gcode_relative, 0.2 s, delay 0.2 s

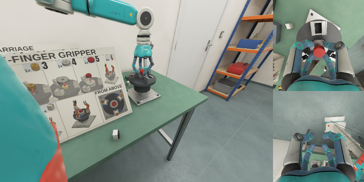R 398 -325 322, 0 -1 -100, -67 75 0, 33, tips 0 -23 123, 23 0 123, 0 23 123, -23 0 123. L 489 357 144, 1 -1 -100, 84 -54 1, 37, tips 0 25 123, 25 0 123, 0 -25 123, -25 0 123. Base. Head 44 33. Camera 140 62 320, 60 58 -55, 70 -72 0

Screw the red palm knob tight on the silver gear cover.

T1 G91 G1 X0.0 Y0.0 Z0.0 A0.0 B0.0 C0.0 S32.7
T2 G91 G1 X-0.5 Y-0.1 Z-0.3 A-0.7 B0.2 C25.6 S36.4
